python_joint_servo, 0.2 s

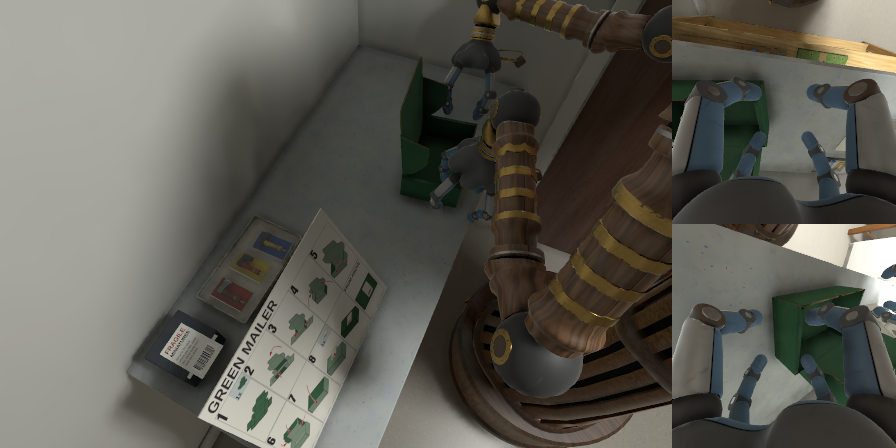R joints -11 29 -4 54 36 -101 -71, 605 44 84, -42 46 -78, 15 88 44, 87, tips 0 -54 179, 54 0 179, 0 53 179, -54 0 179. L joints -62 -36 32 130 8 -96 34, 360 249 122, 13 11 -99, -99 6 -12, 94, tips 0 56 179, 56 0 179, 0 -57 179, -56 0 179. Torso joints 609. Base. Camera -21 723 972, 47 -19 -86, -48 -88 -7
right.servo_j([-0.195, 0.505, -0.071, 0.951, 0.635, -1.766, -1.244])
right.gripper.move(0.087)
right.move_thumb(0.000, -0.054, 0.179)
right.move_index(0.054, 0.000, 0.179)
right.move_middle(0.000, 0.053, 0.179)
right.move_ring(-0.054, 0.000, 0.179)
left.servo_j([-1.081, -0.637, 0.551, 2.273, 0.148, -1.671, 0.596])
left.gripper.move(0.094)
left.move_thumb(0.000, 0.056, 0.179)
left.move_index(0.056, 0.000, 0.179)
left.move_middle(0.000, -0.057, 0.179)
left.move_ring(-0.056, 0.000, 0.179)
torso.move(0.609)
base.move(0.000, 0.000, 0.000)

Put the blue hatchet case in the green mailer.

right.servo_j([-0.199, 0.514, -0.076, 0.909, 0.629, -1.736, -1.263])
right.gripper.move(0.088)
right.move_middle(-0.001, 0.054, 0.179)
right.move_ring(-0.053, 0.000, 0.179)
left.servo_j([-1.043, -0.719, 0.642, 2.267, 0.264, -1.604, 0.497])
torso.move(0.608)
